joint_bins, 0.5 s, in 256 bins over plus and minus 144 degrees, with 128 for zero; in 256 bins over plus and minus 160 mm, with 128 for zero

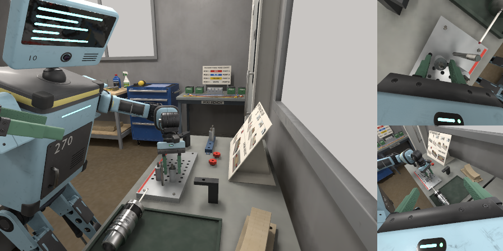R joints 35 63 47 128 -61 90 -6, 333 -352 390, 56 71 -43, 79 -62 1, 110. L joints 89 29 -73 103 -105 80 -9, 484 44 65, 7 -34 -94, -98 -20 0, 45. Torso joints 451. Base. Camera 641 -687 508, -11 94 -32, 99 11 -2

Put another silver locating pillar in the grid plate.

128 128 128 128 128 128 128 255 131 130 131 131 131 131 130 104 128 128 128 128
